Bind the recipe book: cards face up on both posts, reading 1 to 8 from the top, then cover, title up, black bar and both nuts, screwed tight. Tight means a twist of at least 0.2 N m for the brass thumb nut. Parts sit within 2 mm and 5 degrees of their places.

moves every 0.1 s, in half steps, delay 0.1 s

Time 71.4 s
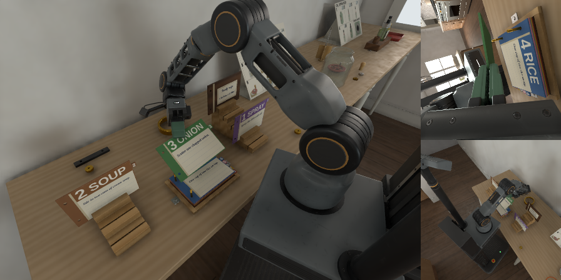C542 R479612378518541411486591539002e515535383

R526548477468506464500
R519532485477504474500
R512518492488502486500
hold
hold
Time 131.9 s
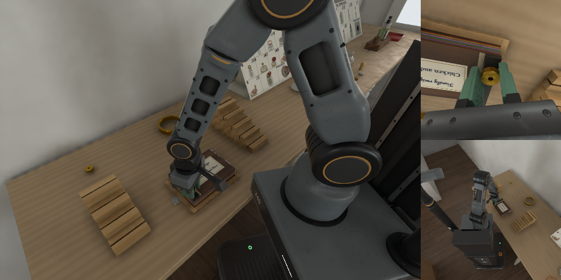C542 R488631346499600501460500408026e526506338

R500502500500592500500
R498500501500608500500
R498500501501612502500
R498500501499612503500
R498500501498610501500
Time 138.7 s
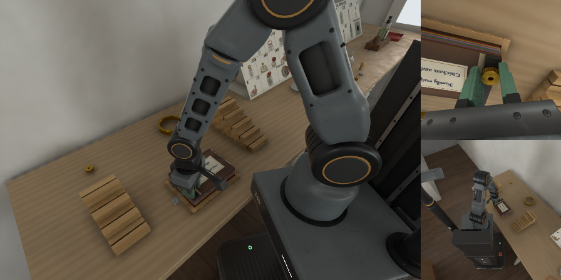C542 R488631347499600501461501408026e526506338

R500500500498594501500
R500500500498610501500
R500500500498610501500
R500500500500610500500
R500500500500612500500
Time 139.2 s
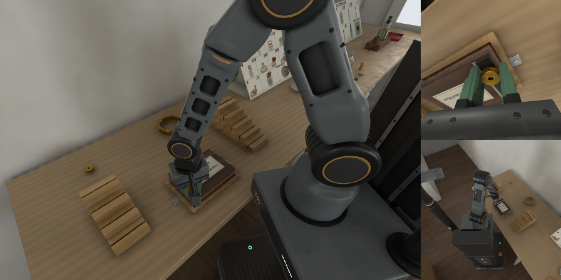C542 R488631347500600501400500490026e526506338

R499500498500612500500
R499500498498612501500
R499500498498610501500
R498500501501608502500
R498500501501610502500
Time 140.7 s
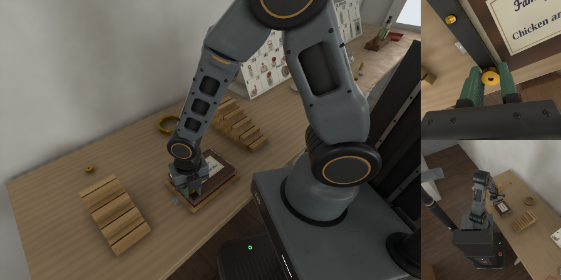C542 R488631347499600500598500521025e526506338

R500500500500610500500
R501500502501612502500
R501500502501612502500
R501500502498612501500
R500500500498612501510
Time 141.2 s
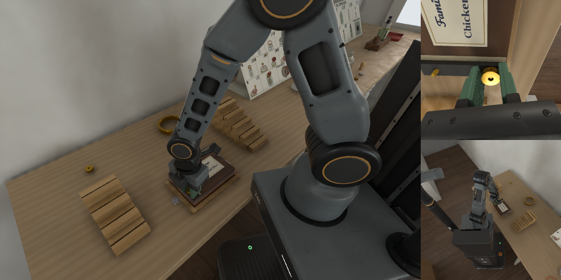C542 R488631347499600500559501419025e526506339

R500500500500610500500
R500500500500600500500
R500500500500562500500
R500500500500524500500
hold
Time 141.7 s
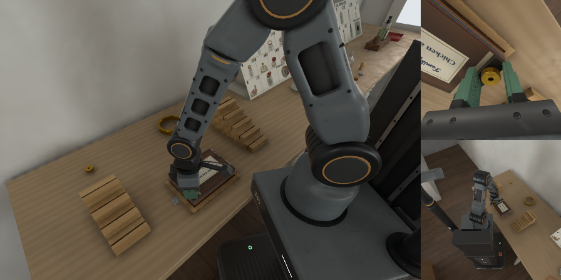C542 R488631347499600500504500400035e526506339

hold
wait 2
R500500500500454500500
R500500500500408500500
R500500500500392500500
R500500500502390499500
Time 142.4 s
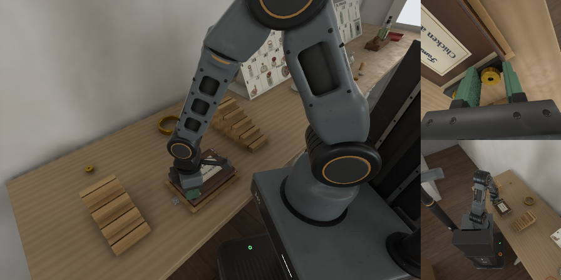C542 R488631347499600500547501412035e526506339

R500500500502390499500
R500500500500390500500
R501500502500390500500
R501500502500388500500
R500500500500390500500
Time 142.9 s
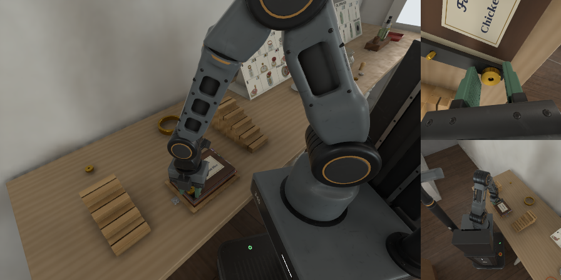C542 R488631347499600500600501506035e526506339

R500500500502388499500
R500500500502388499500
R499498498499390498500
R500500500499390498500
R500500500502390499500
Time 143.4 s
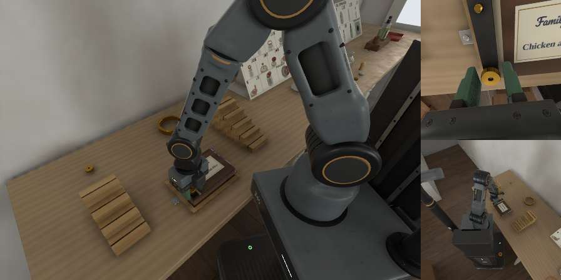C542 R488631347499600500554500584035e526506339

R500500500502390499500
R500500500500388500500
R500500500500390500500
R500500500500390500500
R500500500502388499500
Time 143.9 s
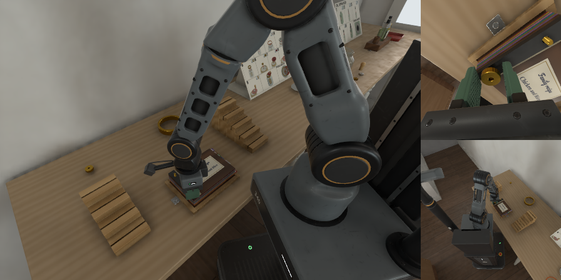C542 R488631347499600500455499589035e526506338

R500500500502390499500
R500500500500390500500
R500500500500390500500
R501500502502390499500
R500500500502388499500
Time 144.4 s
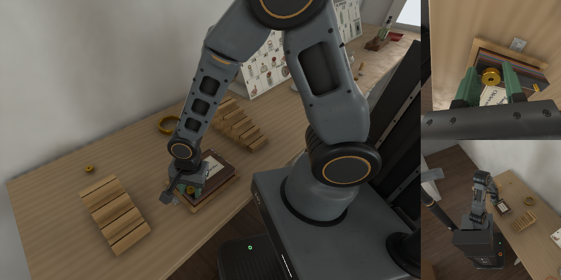C542 R488631347499600501400499507035e526506338

R500500500500388500500
R500500500500390500465
R500498500502390499500
R500498500502398499500
R498500501500436500500
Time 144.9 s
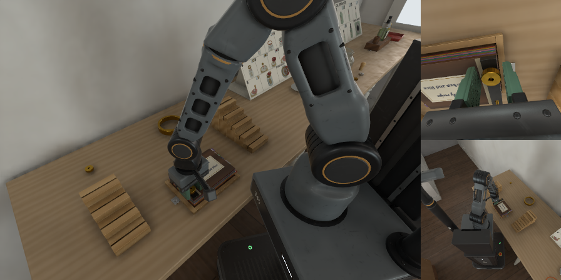C542 R488631347499600501451501413027e526506338

R498500501500476500500
R498500501500496500500
hold
hold
hold
R498500501500546500500
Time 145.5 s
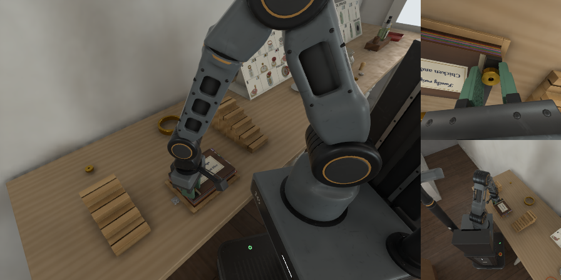C542 R488631347499600501461501408026e526506338

R498502501498594501500
R498502501498612501500
R498500501500614500500
R500500500500612500500
R500500500500612500500
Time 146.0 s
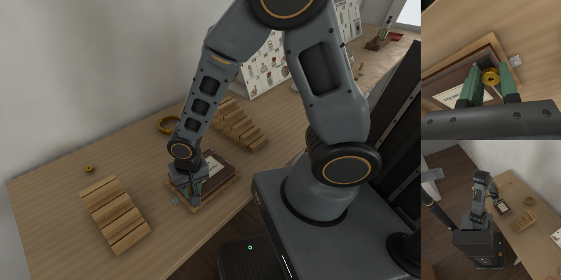C542 R488631347500600501402500479026e526506338

R500500500500612500500
R500500500501610502500
R500500500501612502500
R500500500498612501500
R500500500498610501500
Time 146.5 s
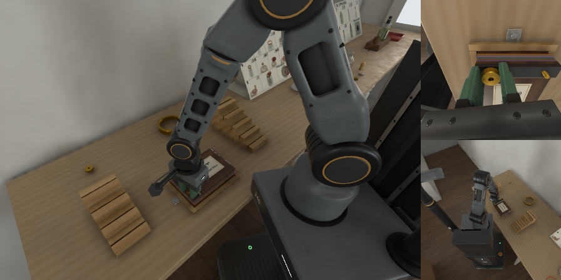C542 R488631347500600500442499581026e526506338

R500500500500610500500
R500500500500610500500
R500500500501610502500
R500500500499610503500
R500500500498612501500
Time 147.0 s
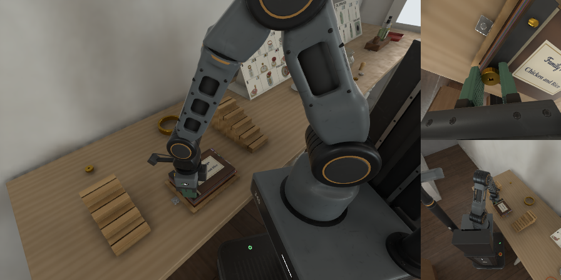C542 R488631347499600501540500591026e526506338

R500500500498612501500
R500500500498612501500
R500500500498612501500
R500500500498610501500
R500500500500610500500
